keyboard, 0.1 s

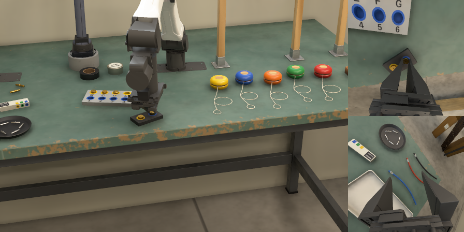R -616 642 1441, 38 72 -58, -30 -50 -81, 75. L -71 741 1419, 1 99 10, 98 1 -18, 15. Camera 1565, -1 47 88, 100 1 0

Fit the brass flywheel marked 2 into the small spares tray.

L> z11
